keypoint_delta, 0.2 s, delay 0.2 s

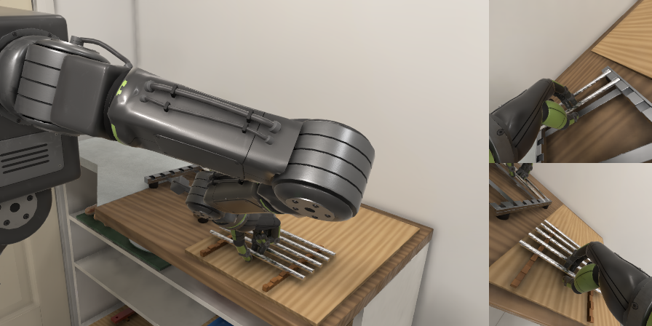R 37 497 782, 12 98 13, 65 -17 74, 14, tips 15 32 124, 24 62 126, 7 61 125, -10 41 66, -22 39 59. L -41 485 1124, 7 100 6, -77 9 -64, 14, tips 15 -33 125, 24 -62 125, 6 -62 125, -9 -40 66, -21 -39 60. Base. Camera 524, 1 37 93, 100 -4 0

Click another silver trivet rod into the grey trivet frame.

R500500500504500504498502497t500500500m500500500r500500499l500500500 L499504499502499502495501496t500500500i499502500m500501500r500500500l500500500 B500500500
